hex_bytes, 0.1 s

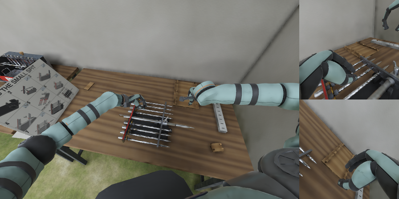R 214 477 412, 1 100 8, 19 -8 98, 30, tips 13 18 104, 17 61 105, 4 61 105. L -27 535 415, 60 78 -17, -40 11 -91, 3, tips 13 -31 105, 18 -47 105, 3 -47 105. Base. Camera 679, 1 75 66, 100 -1 0

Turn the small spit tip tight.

8277298A27FF7F58009F6800800800800800800800800800800800800800800800F57800800800800800800800800800800800800
